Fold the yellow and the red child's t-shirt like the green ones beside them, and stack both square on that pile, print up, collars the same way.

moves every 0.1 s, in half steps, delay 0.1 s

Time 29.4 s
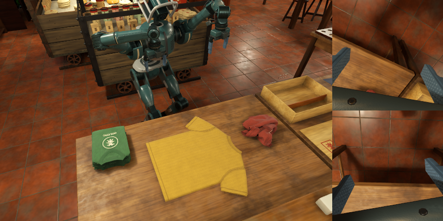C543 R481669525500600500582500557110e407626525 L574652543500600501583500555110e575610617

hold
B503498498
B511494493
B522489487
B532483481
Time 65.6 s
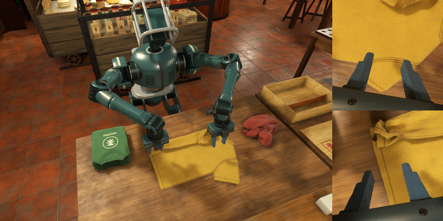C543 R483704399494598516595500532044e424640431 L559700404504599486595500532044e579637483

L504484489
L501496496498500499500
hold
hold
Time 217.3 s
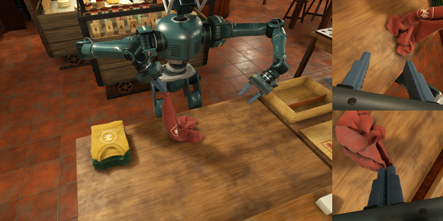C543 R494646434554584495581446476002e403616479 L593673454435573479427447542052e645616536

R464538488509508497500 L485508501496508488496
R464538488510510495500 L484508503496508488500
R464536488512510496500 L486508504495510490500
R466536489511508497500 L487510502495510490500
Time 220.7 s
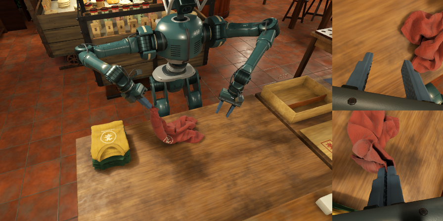C543 R479661429559581501574447458002e398624486 L565693445472595487407476526045e619605504

L461530483509484486500e443510456
L461530483509484486500e446520459
L461530483511486487500
L461528483510486489500
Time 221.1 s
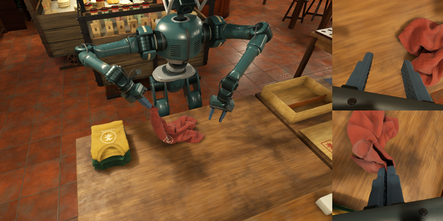C543 R479661429559581501573447458002e398624486 L556701441484599493402485512045e607609495

L465526486508486490500
L474520489505490491500
L482514492504492493500
L491508495
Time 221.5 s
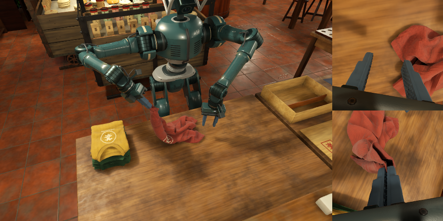C543 R479661429559581501573447458002e398624486 L550705439491600496400491504045e597612489

hold
hold
hold
hold
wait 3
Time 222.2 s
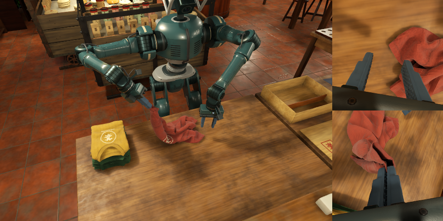C543 R479661429559581501573447458002e398624486 L550705438492600497400492503045e596612489

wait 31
L496502501500494500500
L492504499503486499500
L487508500503478499500e489508494
L487512500501474496497e492518493
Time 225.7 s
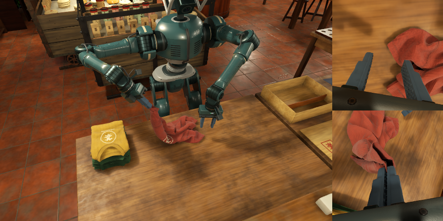C543 R479661429559581501573447458002e398624486 L548707438493600497401493490045e594613488

L485514499501470496500e485514493
L484514499503466499500e479508493
L485516499503466499500
L487518500503466497500
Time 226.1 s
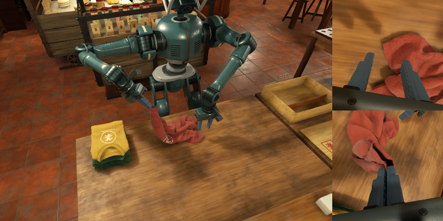C543 R479661429559581501573447458002e398624486 L545710438495600498405495469042e590615487

R500500500 L487518500503466497500e481514494
L489518501503464497500e489522494
L492518497501464496500e494530494
L494520500503466497497e497528497
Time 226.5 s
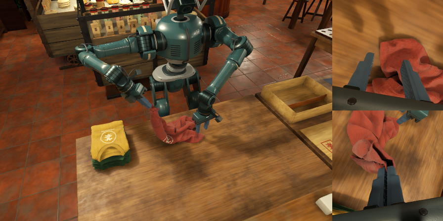C543 R479662429559581501573447458002e398624486 L542714438499600499418499443041e587620486

L496522501503470499497e493524496
L498522499501476498500
L500522500501486498500
L500522500e500520500
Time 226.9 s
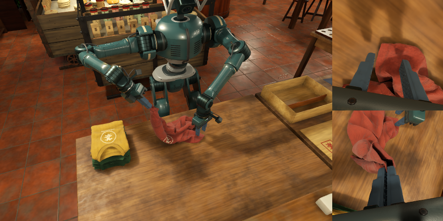C543 R479662429559581501573447458002e398624486 L542719438500600500428500431039e586624485

Re499494502 L502524501e504528499
L502524501e508528501
L501518498e504520501
L500514500e498510499
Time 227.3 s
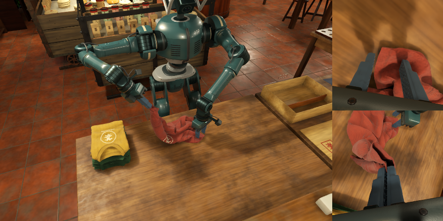C543 R479662429559581501573447458002e398623486 L542723438500600500427500431039e587629485

L498508499
hold
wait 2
L500502500
L500504500
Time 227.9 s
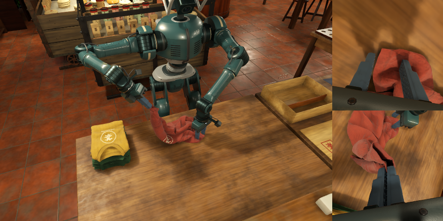C543 R479661429559581501573447458002e398623486 L542724438500600500427500431039e586630485

hold
L502504501
hold
hold
L500506500
L500508500
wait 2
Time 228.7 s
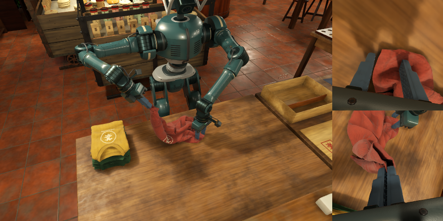C543 R479661429559581501573447458002e398623486 L542724438500600500427500431039e586630485

L502506501
L502504501501500498496
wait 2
L501504503502500501495
hold
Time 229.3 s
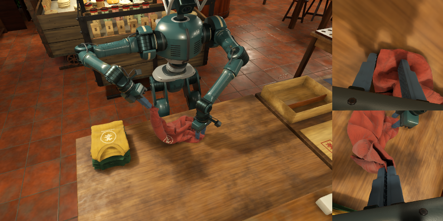C543 R479661429559581501573447458002e398623486 L542724438500600500427499431030e586630485

R500500500 L500504500
L500504500501500498500
L500504500501500498495
hold
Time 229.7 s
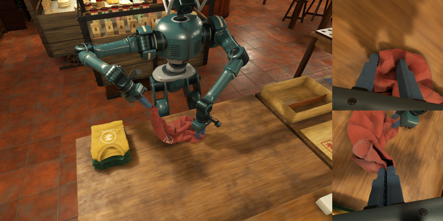C543 R479661429559581501573447458002e398623486 L542724438500600500427500431026e586630485

L500504500501500498495
L498504499
L498504499500500500494
L497504497
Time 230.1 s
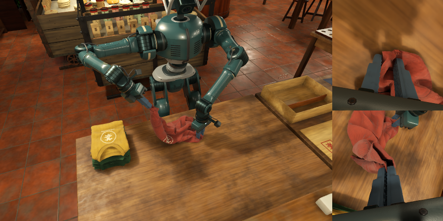C543 R479661429559581501573447458002e398623486 L541724437500600499427500431014e585630485

L497504497502500501496
L495504496
L495504496501500498497
L495504496
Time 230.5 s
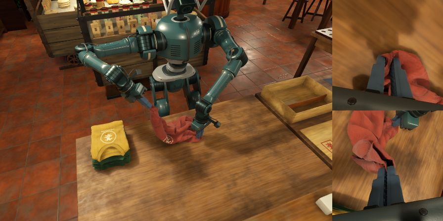C543 R479661429559581501573447458002e398623486 L540724436500600500427500431007e584631484

L495504496500500500497
L493504496
L493504496
Le500514500
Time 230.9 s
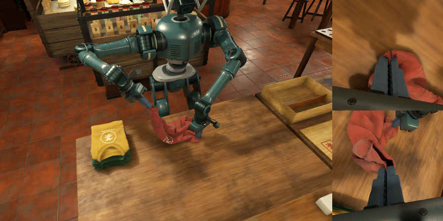C543 R479661429559581501573447458002e398623486 L539724435500600500427500431004e583632484

hold
hold
hold
hold
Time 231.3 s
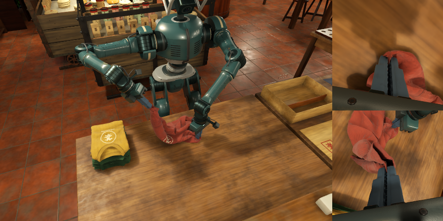C543 R479661429559581501573447458002e398623486 L539724435500600500427500431004e583633484

L504494501497506501500
R503498499497498501500 L511480504494512504500
R504496499496496501500 L519462506491516508500
R506494500494496500500 L523452508491522508500
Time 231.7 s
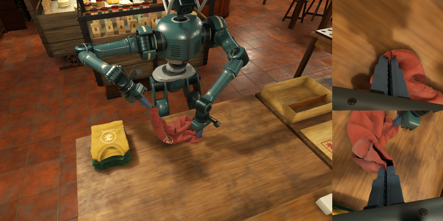C543 R479661429559581501574446460002e398623486 L542719436496600495421494439004e589629485

R509492499494496498500 L527444509489526509500
R509492499494494498500 L530440512488528511500
R509490499494494500500 L533436513487528513500
R509486499494494500500 L533436513488528511500
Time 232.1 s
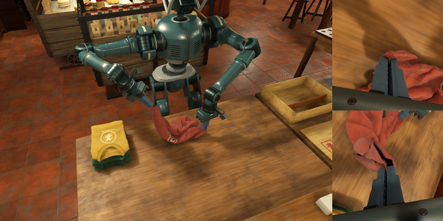C543 R481659429559581499575444465002e398623485 L547707438487598488413483455004e604619491

R509484499494494500500 L533438513488528511500
R509484499494494500500 L533436513488528511500
R511484499494494500500 L535438514488528511500
R511482497494494498500 L535438514488528511500
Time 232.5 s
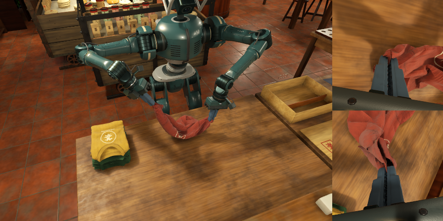C543 R483655429559580498577443473002e399621484 L556692442475595482407471479004e618614500

R511482497494494498500 L535436514485528508500e553480549
R513480498494494498500 L537436515482526504500
R515476499492494497500 L540436518480524502500
R515472499492494497500 L544434519478524501500
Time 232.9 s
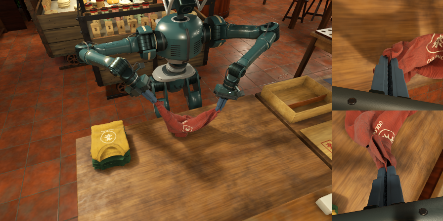C543 R486651428561580497577440478002e400620482 L563679445469592475406467498004e630610512

R515468499492492497500 L546430520477524501500
R518466498492492497500 L547432522477524501500
R520464498492494497500 L545432522478526501500
R518462498492494497500 L546432520478524501500
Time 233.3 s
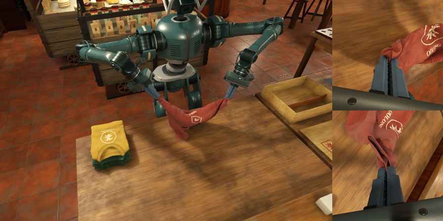C543 R490643428562578496577438486002e402618480 L574662450462585465408469524004e640610527

R516460497492492497500e511478491 L546432520477524501500
R517460499492492497500 L544434519477524501500
R517458499491494497500 L542434518478526501500
R516460497492494499500 L539434517478526501500
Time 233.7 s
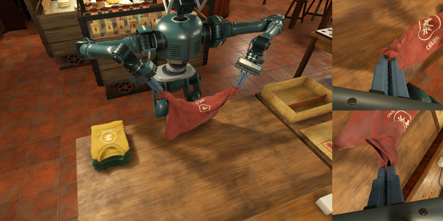C543 R493635427564577494577436493002e404614479 L583649453455579459414473542004e646612540

R511460497492492499500 L535436514477524499500e511502542
R511460497492492497500 L533438513477520499500
R509460499491494497500 L530438512482518498500
R509462499490494499500 L528440510485514495500
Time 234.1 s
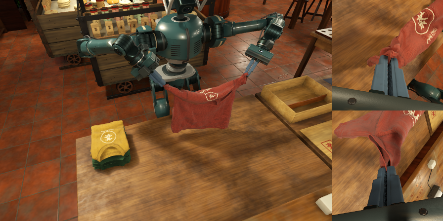C543 R496627427565576493576435501002e407611477 L590636456449573454421482559004e648613548

R509460499490494499500 L527440507485512495500
R509458499492494497500 L525442508483512494500
R509458499492494499500 L525444508483512494500
R509458499490494499500 L524442510485512495500
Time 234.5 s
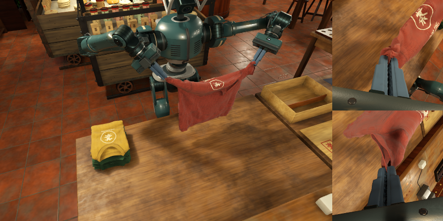C543 R498618426566575491575435509002e409607475 L596623458448569450427493567004e648612551

R507458498490494499500 L523442508484512497500
R505458497490494499500e511480499 L521444507482512496500
R506458500490494499500e510478501 L519446506483512494500e498488506
R506456500490494499500 L518446508485512495500
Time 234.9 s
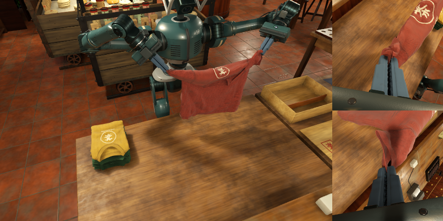C543 R499609426567574488574435517002e411603475 L601611459445565447433504574004e648611552

R504458499492496497500 L515450505485512495500
R503462499492496497500 L513456504487510496500
R503470499494496500500 L509464503489508496500
R502478501496496501500 L506474502492506497500
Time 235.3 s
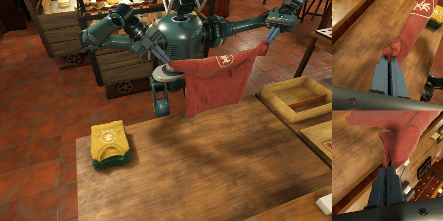C543 R500601426568572487573436523002e414600474 L604601461443561445439513578004e647609552

R500488500 L502486501496504499500
hold
R500500500
hold
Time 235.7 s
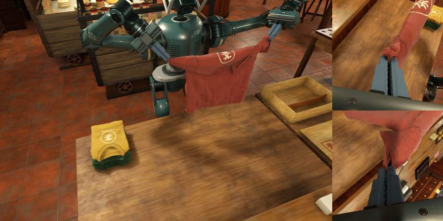C543 R500599426568572487573436524002e414600474 L604599461443561445440515579004e647609551

hold
hold
hold
hold
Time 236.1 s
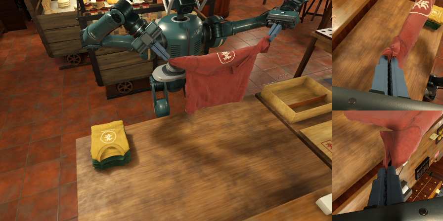C543 R500599426568572487573436524002e414600474 L604599461443561445440515579004e647609551

R504500487498502499500 L506500487499498497500
R510502472496504499500 L511502472497496497500
R513506456494506498500 L515506456496496494500
R516508446492506497500 L518508447494494492500
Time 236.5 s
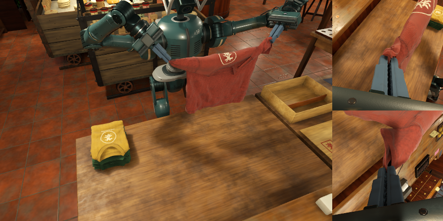C543 R502600419568571482573436524002e416600472 L606600454446561442439519577004e647608548

R520510441491506497500 L518510441494492492500
R520510439491508497500e522494486 L520512439492490491500e491488472
R520512439491510497500e522494486 L523514438493490489500e490488473
R518514439491510497500e522498484 L522514440493490489500
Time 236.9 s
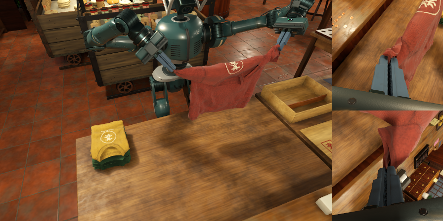C543 R507602406568568474573436524002e421599468 L611603440454562436435527572004e644606542

R518518439491508497500 L520518441492490491500
R518520441491508497500 L519520443492490491500
R518520445491508497500 L520520446493490489500
R518520447489508496500 L518520447493492489500
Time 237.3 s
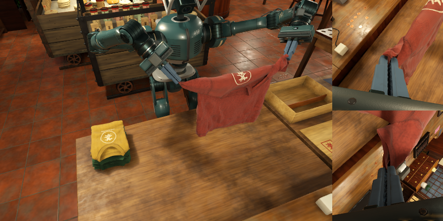C543 R511607393568565465573436524002e426600464 L615607428463561430433535566004e642605535

R516522446489508496500 L518522447494492492500
R515524448491508497500 L520522448494490492500
R515524450492508497500 L519524449493492489500
R515526450492508499500 L518526451493494489500
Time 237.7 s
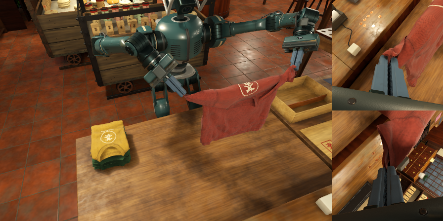C543 R515612382567560457573436524002e431602461 L619612417471561426432542560004e639606528

R515528448491506501500 L519528449495496490500
R516532446493504502500e535506482 L520532448495498490500
R516536446493504502500 L520536448495498490500e482508466
R515540448492504504500 L519540449495498490500e482510471
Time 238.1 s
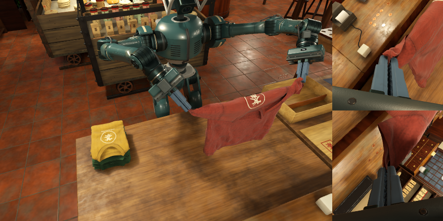C543 R518618372565559453575438525002e438604457 L622619407476560424434548558004e636608521

R513542454492504504500 L517540455493498489500
R512542458493506502500 L516544459495498490500
R507542466493506502500 L515542469495498490500
R505542479494504504500 L509540480495498490500
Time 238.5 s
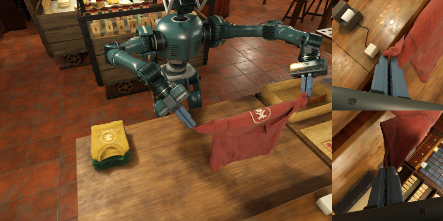C543 R520628363562558447577441526002e444608453 L626628398481559421437555556004e633612515

R500540494495502503500 L502538494496500492500
R498538506 L498538506497500495500
R492540516 L496540518499500496500
R491540527 L493540527499502496500
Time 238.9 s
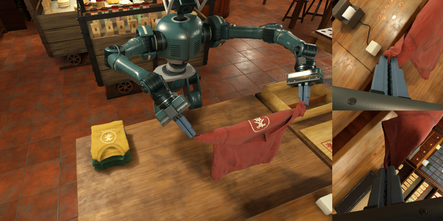C543 R520636363561557446577442526002e441611453 L626637399484558420440559554004e635615517

R489540532 L491540533
R489538534 L489540534499502497500
R487540533501500503500 L489540534501504496500
R487538532 L489540532501506496500
